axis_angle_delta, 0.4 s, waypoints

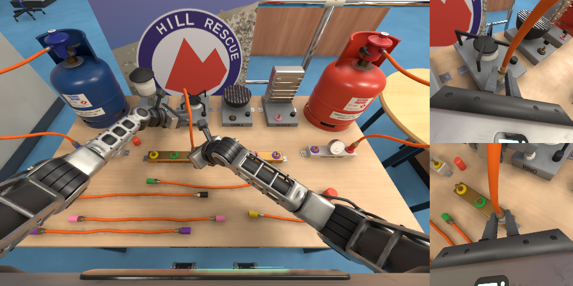R 452 71 797, 48 48 -73, 71 -70 0, 17. L 637 119 799, 61 -61 -50, -71 -71 0, 17. Base. Head 0 54. Camera 113 0 1323, 58 0 -81, 0 -100 0

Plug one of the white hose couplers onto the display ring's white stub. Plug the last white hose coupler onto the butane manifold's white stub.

right position: 0.0 0.0 0.0; rotation: -0.85 0.46 0.25 0.1; gripper: 3.1
left position: -0.1 0.0 -0.4; gripper: 2.8
base: 0.0 0.0 0.0
